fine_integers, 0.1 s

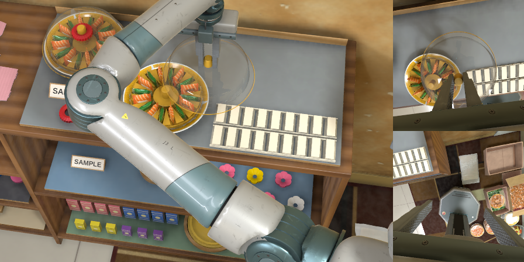R 356 64 1145, 0 0 -100, 0 -100 0, 128. L 469 594 979, 1 -1 -100, 34 -94 1, 21. Base. Camera -352 168 2213, 44 25 -86, 47 -88 -1
35609,6444,114493,31407,1,-51,12800,46913,59427,97886,30874,5335,130,2149,0,0,0

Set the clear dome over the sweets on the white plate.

35612,6476,114500,31401,1,-45,12800,41777,65222,97626,30982,5377,-23,1665,-4,1,2
